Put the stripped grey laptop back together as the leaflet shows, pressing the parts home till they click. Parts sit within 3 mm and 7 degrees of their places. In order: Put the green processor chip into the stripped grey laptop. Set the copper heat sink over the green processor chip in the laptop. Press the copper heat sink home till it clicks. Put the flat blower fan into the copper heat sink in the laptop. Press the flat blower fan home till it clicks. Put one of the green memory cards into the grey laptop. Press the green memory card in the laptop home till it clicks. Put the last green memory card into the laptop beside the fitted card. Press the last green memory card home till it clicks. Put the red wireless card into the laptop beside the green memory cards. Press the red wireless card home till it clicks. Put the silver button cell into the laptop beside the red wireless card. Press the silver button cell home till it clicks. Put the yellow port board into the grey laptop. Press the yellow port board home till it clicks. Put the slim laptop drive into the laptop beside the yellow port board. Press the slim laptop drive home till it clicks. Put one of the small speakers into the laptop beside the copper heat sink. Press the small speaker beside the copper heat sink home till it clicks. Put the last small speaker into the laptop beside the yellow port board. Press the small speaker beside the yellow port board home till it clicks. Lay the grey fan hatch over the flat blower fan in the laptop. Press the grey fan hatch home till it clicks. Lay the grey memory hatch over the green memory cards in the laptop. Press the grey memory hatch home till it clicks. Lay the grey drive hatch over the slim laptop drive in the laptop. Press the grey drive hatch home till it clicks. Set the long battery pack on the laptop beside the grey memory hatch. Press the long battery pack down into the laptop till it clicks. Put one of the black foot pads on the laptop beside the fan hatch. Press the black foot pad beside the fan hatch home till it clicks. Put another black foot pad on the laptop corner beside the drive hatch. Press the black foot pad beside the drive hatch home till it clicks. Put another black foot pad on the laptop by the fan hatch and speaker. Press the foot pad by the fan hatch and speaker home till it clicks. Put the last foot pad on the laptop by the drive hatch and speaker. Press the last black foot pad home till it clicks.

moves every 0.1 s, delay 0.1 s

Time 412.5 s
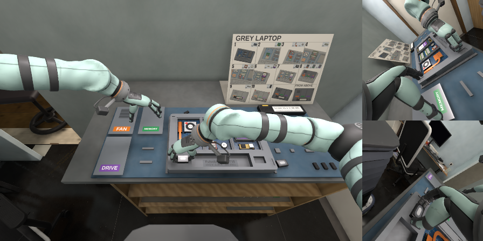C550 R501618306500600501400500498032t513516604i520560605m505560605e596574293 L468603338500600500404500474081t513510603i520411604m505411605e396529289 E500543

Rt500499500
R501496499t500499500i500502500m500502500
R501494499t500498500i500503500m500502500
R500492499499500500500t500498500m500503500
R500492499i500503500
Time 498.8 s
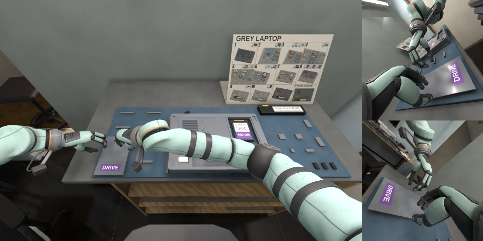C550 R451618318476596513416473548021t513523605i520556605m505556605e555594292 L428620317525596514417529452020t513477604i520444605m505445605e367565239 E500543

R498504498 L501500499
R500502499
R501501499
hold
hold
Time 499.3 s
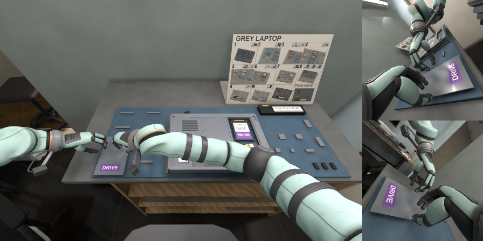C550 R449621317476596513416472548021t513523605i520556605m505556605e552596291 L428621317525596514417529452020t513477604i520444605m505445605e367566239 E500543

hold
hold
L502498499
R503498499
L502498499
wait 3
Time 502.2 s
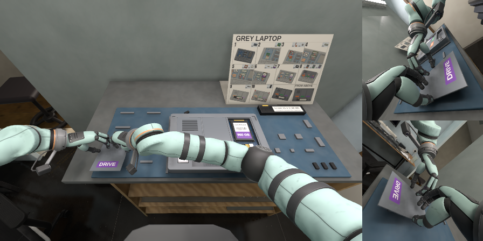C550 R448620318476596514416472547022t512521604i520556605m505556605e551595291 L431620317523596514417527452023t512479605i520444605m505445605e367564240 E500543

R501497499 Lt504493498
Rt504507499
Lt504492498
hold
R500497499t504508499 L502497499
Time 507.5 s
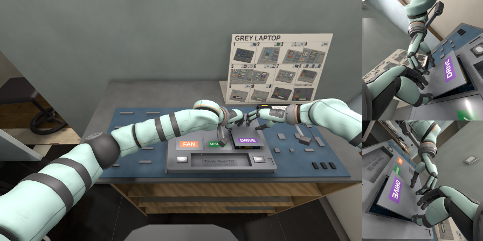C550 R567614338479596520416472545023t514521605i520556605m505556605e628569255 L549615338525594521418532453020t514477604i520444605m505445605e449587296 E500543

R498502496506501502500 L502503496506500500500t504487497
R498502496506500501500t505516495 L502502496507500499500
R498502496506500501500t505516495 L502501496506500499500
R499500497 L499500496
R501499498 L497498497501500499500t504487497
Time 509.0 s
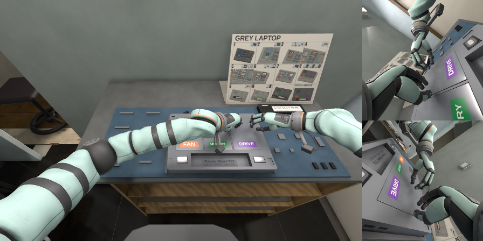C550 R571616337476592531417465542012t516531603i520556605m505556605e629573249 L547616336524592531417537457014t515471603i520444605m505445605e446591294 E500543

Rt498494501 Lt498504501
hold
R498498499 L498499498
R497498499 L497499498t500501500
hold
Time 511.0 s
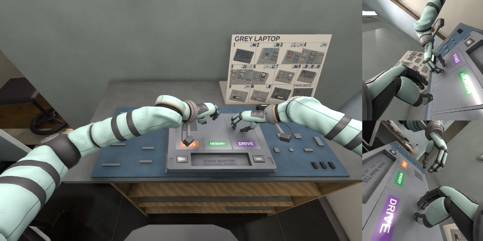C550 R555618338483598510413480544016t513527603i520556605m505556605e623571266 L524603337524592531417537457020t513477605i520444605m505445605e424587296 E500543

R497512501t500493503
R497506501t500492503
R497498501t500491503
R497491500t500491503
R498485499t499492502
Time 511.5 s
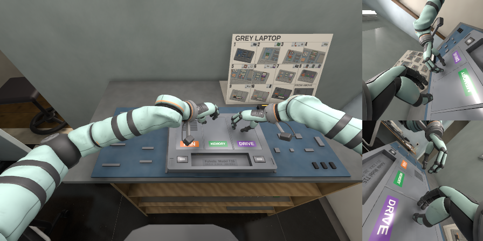C550 R555617337483598508412481544020t513524604i520556605m505556605e624570265 L524604337524592531417536457020t513477605i520444605m505445605e424587295 E500543

R500486498t500498500
Rt500503499
R499497498t500504499
Rt500503499
hold
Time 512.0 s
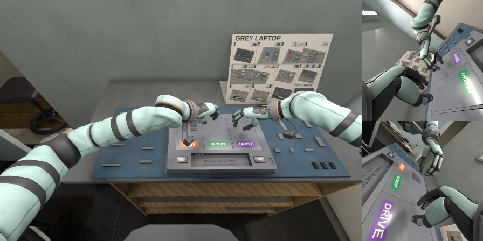C550 R555614337482598509413480544022t513522605i520556605m505556605e624569265 L524603336524592531417537457020t513477605i520444605m505445605e424587295 E500543

Rt500501500
R499497499
R499494498
R499493498
hold
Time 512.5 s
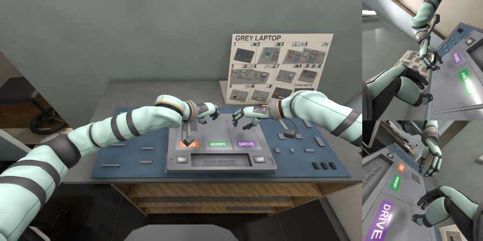C550 R555612337482598509413480544021t513523605i520556605m505556605e624568264 L524603336524592531417536457020t513477605i520444605m505445605e424587295 E500543

hold
hold
B500496500
B500484500
B500468500
B501456500
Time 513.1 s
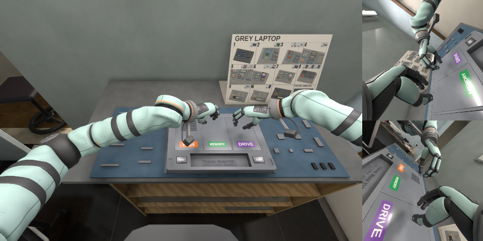C550 R556612337483598509412481544021t513523605i520556605m505556605e627568264 L525603336525592531418537457020t513477605i520444605m505445605e427587295 E500543

B501451500
R504500500 B500453500
B500463500
B500477500
hold
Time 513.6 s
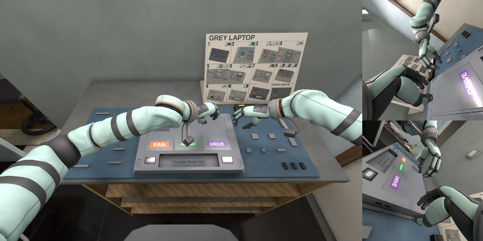C550 R554613337482598509413479544021t513523605i520556605m505556605e621568264 L523604336524592531417536457020t513477605i520444605m505445605e421587295 E500543

hold
hold
hold
hold
hold
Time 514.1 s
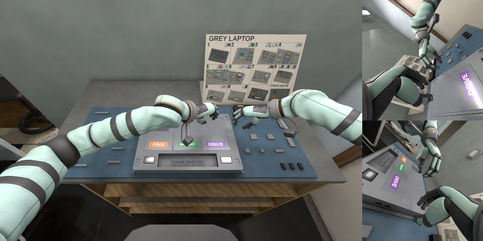C550 R555612337483598509412481544021t513523605i520556605m505556605e626568264 L524603336525592531418537457020t513477605i520444605m505445605e425587295 E500543

hold
hold
hold
hold
hold
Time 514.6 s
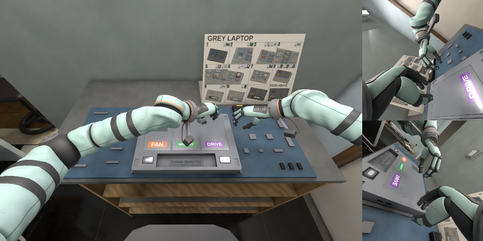C550 R555612337483598509413480544021t513523605i520556605m505556605e625568264 L524603336525592531417537457020t513477605i520444605m505445605e424587295 E500543

hold
hold
hold
hold
R500496501500502500500t500496500i500504500m500504500 L494498499t500504500i500497500m500496500
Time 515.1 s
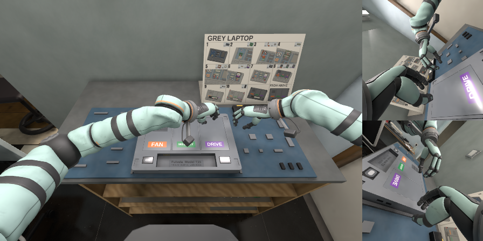C550 R555612337482598509413480544021t513523605i520556605m505556605e624568264 L524603336524592531417536457020t513477605i520444605m505445605e424587295 E500543

R503494503500504499500t500490500i500510500m500510500 L489498499499500501500t500509500i500491500m500491500
R507494508499508498500t500485500i500515500m500515500 L480498499498500502500t500509500m500491500
R511495513499514498500t500484500i500516500m500516500 L470498499497501502500
R515497518498519497500 L460499499496501503500
R518499522498522497500 L452499499495501504500i500499500
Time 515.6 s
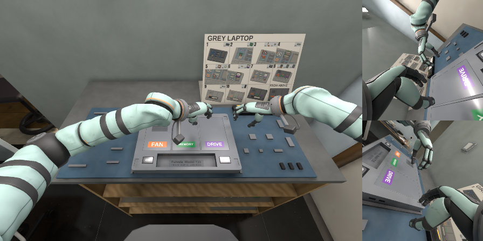C550 R559611342487599510421483559052t513507605i520572605m505572605e625564265 L513603336522594528416533457038t512486605i520436605m505435605e412583293 E500543

R521501525497525497500 L449498500494501505500
R524503527496528496500 L449498500494501505500
R525504528496528497500 L449498500494501505500
R524504528496528497500 L449498499494501505500
R523506527496527497500 L449498499494500505500
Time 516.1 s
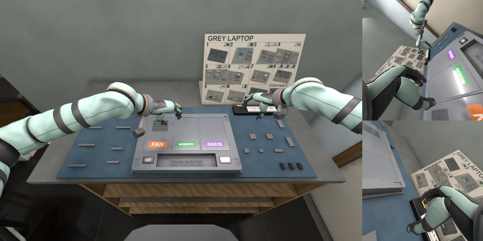C550 R571612356495600507454492588060t513503605i520575605m505576605e623562270 L488603336515597518413522455039t512486605i520435605m505435605e395573287 E500543

R521507525497524498500 L449498500494500505500
R517507520497520499500 L449498500494500505500
R513507515498516499500 L449498500495500504500
R509507509499511499500 L450499500495501504500
R505506504499506499500 L452499500494501505500
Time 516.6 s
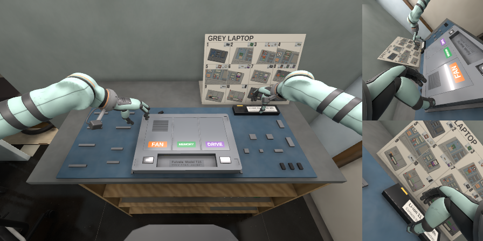C550 R582617368499600501494499600060t513503605i520575605m505576605e616565278 L460603336507599508412510454039t512486605i520435605m505435605e380562275 E500543

R502504501 L461499499495500504500
R501502500 L471498499497500503500
R500501499 L482498499498500502500
L490499499
R500499499 L496499499499500501500
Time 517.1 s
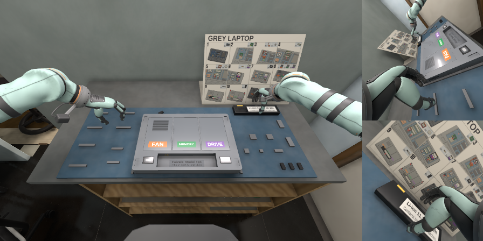C550 R584620370500600500499500600060t513503605i520575605m505576605e615567279 L440603336501600501411501454039t512486605i520435605m505435605e375557268 E500543

hold
hold
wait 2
R501498499 L501499499
hold
L501498499
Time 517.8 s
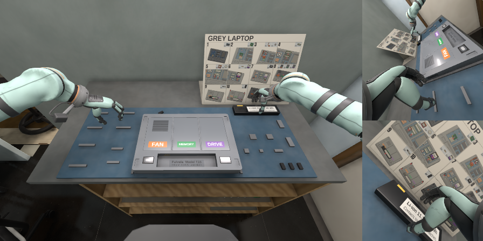C550 R584620370500600500499500600060t513503605i520575605m505576605e615567279 L439603336500600500411500454039t512486605i520435605m505435605e375557268 E500543

hold
hold
L500499499
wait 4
R501502498
R501505498
R500506498
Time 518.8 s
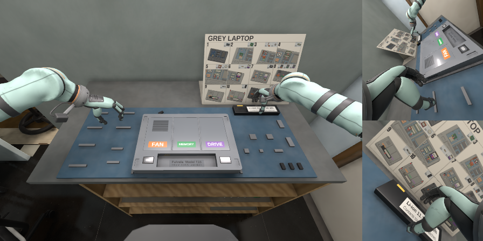C550 R584620370500600500499500600060t513503605i520575605m505576605e615567279 L440603336500600500411500454039t512486605i520435605m505435605e375557268 E500543

R500506498
R500505499
R499502499
R499500499
R500499499
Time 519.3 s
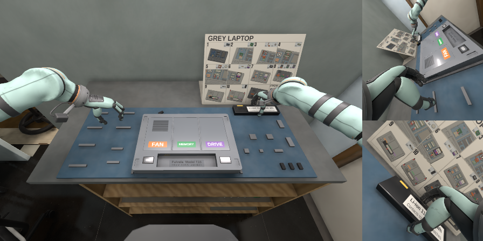C550 R584624369500600500499500600060t513503605i520575605m505576605e615569279 L440603336500600500411500454039t512486605i520435605m505435605e375557268 E500543

hold
hold
Rt500504500i500495500m500495500
hold
Ri500495500m500495500
Rt500504500i500495500m500495500
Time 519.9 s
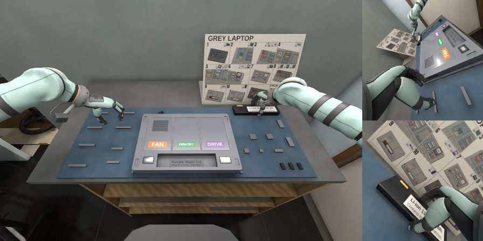C550 R584624370500600500499500600053t513506605i520571605m505572605e615569279 L440603336500600500411500454039t512486605i520435605m505435605e375557268 E500543

Ri500495500m500495500
Rt500504500i500495500m500495500
Rt500504500i500501500m500501500
Rt500501500i500499500m500499500
Rt500508499i500496499m500496499
Rt501515498i499491499m500491498
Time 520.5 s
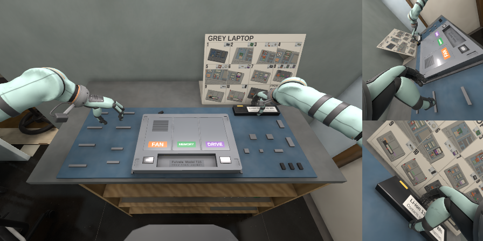C550 R584624369500600500499500600046t513509605i520568605m505568605e615569279 L440603336500600500411500454039t512486605i520435605m505435605e375557268 E500543

Rt501520497i499489499m500490498
hold
R500497499t501521496i499488499m500489498
R500494499
R498487497
R495478495501500500500
R487472488
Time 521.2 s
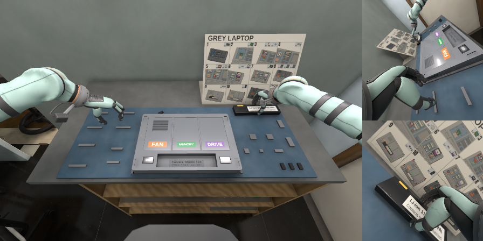C550 R584622369500600500499500600043t513511605i520566606m506566605e615568278 L440603336500600500411500454039t512486605i520435605m505435605e375557268 E500543

R476470479501500499500
R467473472501500499500
R461479469502500499500
R459484467
R459487466501500499500
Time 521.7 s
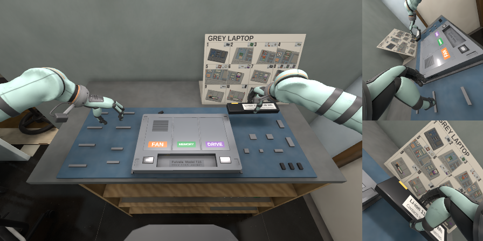C550 R570609358502600503499497600043t513511605i520566606m506566605e618562276 L440603336500600500411500454039t512486605i520435605m505435605e375557268 E500543

R458489466501500499500
R458490465501500500500
R458492465501500500500
R457494465502500499500
R457496465t503522496i499489498
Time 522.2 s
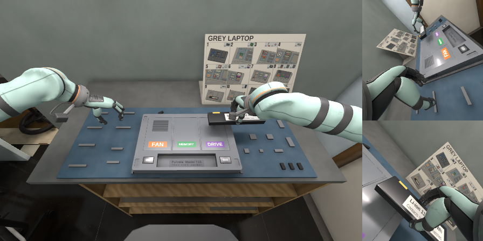C550 R547604340503600506500494600043t512511605i520566606m506566605e614563281 L440603336500600500411500454039t512486605i520435605m505435605e375557268 E500543

R458497465501499499500
R458498465501499499500
R458499465502500499500
R458502465
R459504466501500499500
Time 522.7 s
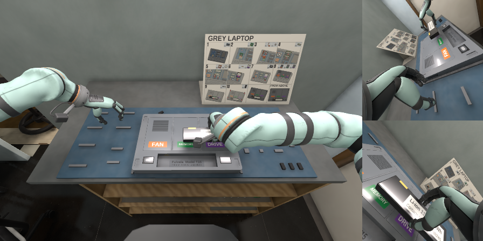C550 R524604321505599510499490599043t514510605i520566606m506566605e597566295 L440603336500600500411500454039t512486605i520435605m505435605e375557268 E500543

R463507469501500499500
R471509475501500500500
R481510483501500500500e470492509
R491508490e483492505
R498505495e494498501
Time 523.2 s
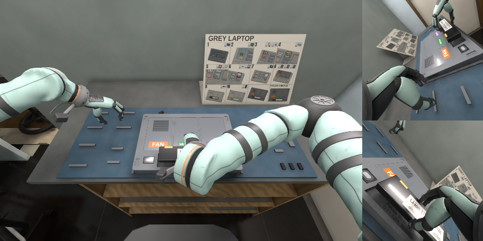C550 R506609307507599513498487599043t514510605i520566606m506566605e573563305 L440603336500600500411500454039t512486605i520435605m505435605e376557268 E500543

R500503498t500522496m499490497
R501501499
hold
hold
hold
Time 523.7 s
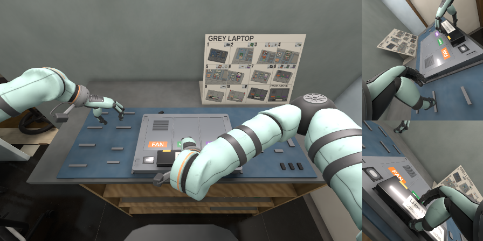C550 R505612306507599513498487599043t513510605i520566605m505566605e571563305 L440603336500600500411500454039t512486605i520435605m505435605e376557268 E500543

hold
hold
R502498498
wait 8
R500499500
R500500501501500499500
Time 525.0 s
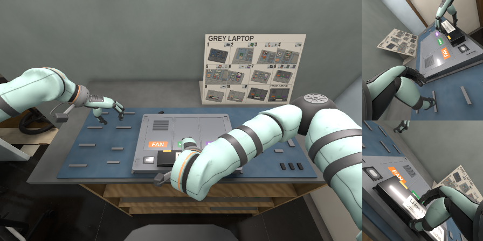C550 R506612306507599513498487599043t513510605i520566605m505566605e571563305 L440603336500600500411500454039t512486605i520435605m505435605e376557268 E500543

R500501500
R500502499
R501502499500499500500
R500502498
R499501498499500501500
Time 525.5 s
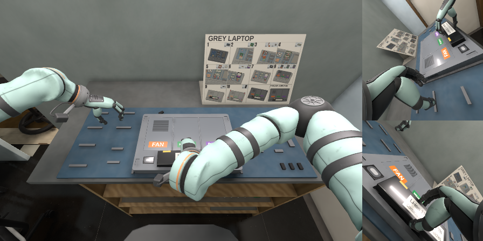C550 R505614306508599513498487599043t513510605i520566605m505566605e571565304 L440603336500600500411500454039t512486605i520435605m505435605e376557268 E500543

R498500498498501502500
R500501499498500504500
R502503499498500506500
R502502499498500504500
R502499499498500502500
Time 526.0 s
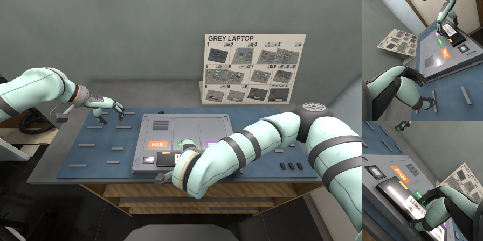C550 R505616306502599510499490599043t512511605i520566605m505566605e574569303 L440603336500600500411500454039t512486605i520435605m505435605e376557268 E500543

R501498500497500501500
R501500500495500500500
R501500501495500500500
R501499501496500500500
R501499500
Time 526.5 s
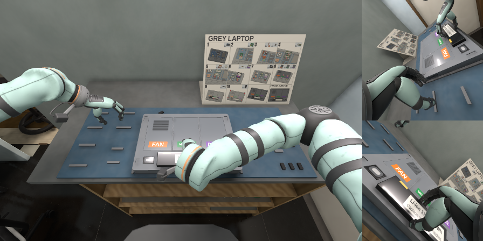C550 R505617307501600503499497600043t513510605i520565605m505565605e577570302 L440603336500600500411500454039t512486605i520435605m505435605e376557268 E500543

hold
hold
R501501499t500511499i500495499m500495499
Rt501500500i500500501m500499500
Rt500499500i500501500m500501500
Rt500499500i500502500m500502500
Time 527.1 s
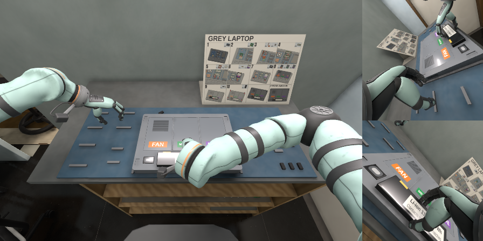C550 R505617307501600501499499600045t513509605i520566606m505566605e577570302 L440603336500600500411500454039t512486605i520435605m505435605e376557268 E500543

R501497499t500499500i500502500m500503500
R501494499t500498500i500503500m500503500
R501491499499500501500t500498500
R501490499
Rt500501500i500501500m500501500
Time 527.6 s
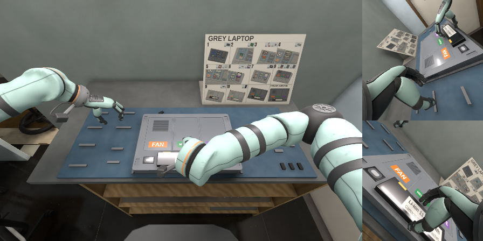C550 R505615307500600500499500600051t513506605i520570606m505570605e577568303 L440603336500600500411500454039t512486605i520435605m505435605e376557268 E500543

hold
Rm500501500
Rt500501500
R501498500t500501500
R501499506503500500500
R502499512506500500500
R502499515507500501500
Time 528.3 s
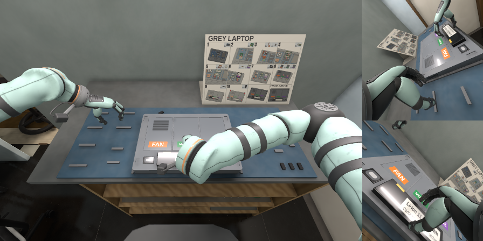C550 R505615308500600502499498600050t513507605i520570606m505570605e578568302 L440603336500600500411500454039t512486605i520435605m505435605e376557268 E500543

R502500515506500501500
R502503509504500500500t500502500
R502507502
R501511500t500504500
R501514499
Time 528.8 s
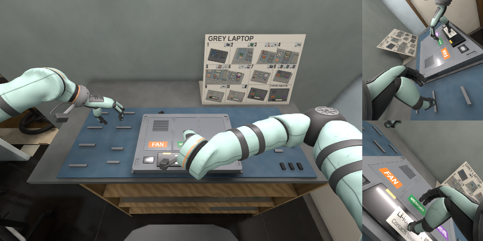C550 R505616315500600510499490600052t513506604i520570606m505571605e579570302 L440603336500600500411500454039t512486605i520435605m505435605e376557268 E500543

R501517499t501505500
R501517501
R502516501t501503501
R502514501
R502507501t502503502
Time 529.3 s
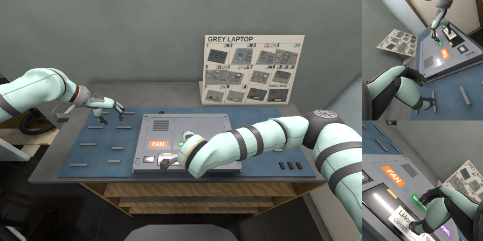C550 R505618316499600508499492600050t512508603i520570606m505571605e580572302 L440603337500600500411500454039t512486605i520435605m505435605e376558270 E500543

R502500501
R502494500
R501490499t502504501
R501490498t501500500
Rt499498499
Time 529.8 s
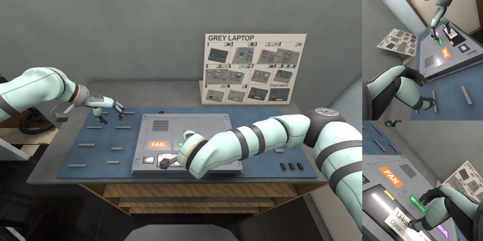C550 R505616314500600509499491600047t513510605i520570606m505571605e579570301 L440603336500600499411500454039t512486605i520435605m505435605e376557268 E500543

hold
hold
hold
hold
R500499499
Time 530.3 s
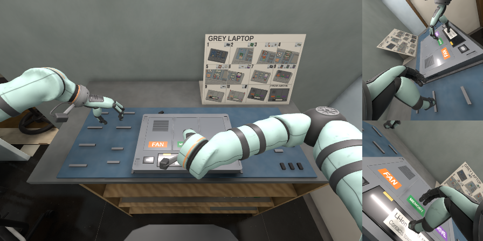C550 R506615315500599510499490599049t513508604i520570606m505571605e579570301 L440603336500600500411500454039t512486605i520435605m505435605e376557268 E500543

hold
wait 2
R501499499t500499500i500502500m500499500
Rt500495501i498506501m499491498
Rt500489501i496512500m499473483
Rt500485499i494515498m500469467
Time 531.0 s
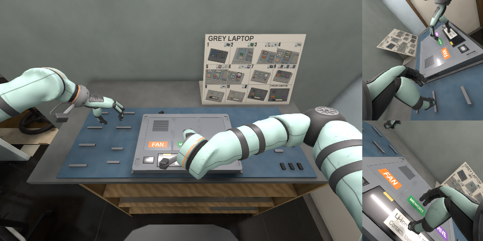C550 R505615315500599510499490599052t513505605i519574606m505565604e579570301 L440603336500600500411500454039t512486605i520435605m505435605e376557268 E500543

Rt500486498i494512497m501478463
Rm501491474
hold
Rm500499496
Ri500501500
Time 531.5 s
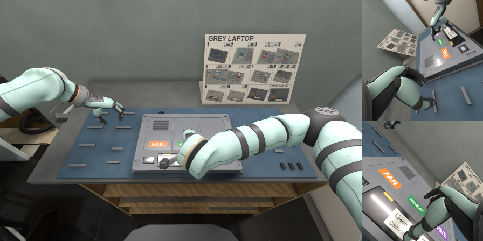C550 R505615315500599510499490599060t512489603i513588603m505536563e579570301 L440603336500600500411500454039t512486605i520435605m505435605e376557268 E500543

Rm500500499
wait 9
Lt500503501i499496501m500504498
Lt500510501i497488501m499517489
Lt500518500i495481500m499524476
Lt500520498i494481497m500523465
Lt500515497m501512469
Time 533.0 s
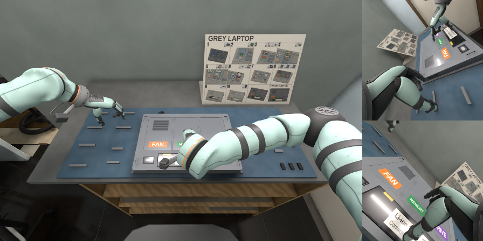C550 R505615315500599510499490599061t512489603i513589604m505536562e579570301 L440603336500600500411500454049t512499606i516419606m504456588e376557268 E500543

hold
Lm501501493
Lm500501497
hold
Lm500500499
Rt500502501i500498501 Lt500499501i499500500
R502496499t500509500i500489498 L503498501t501491500i500505499
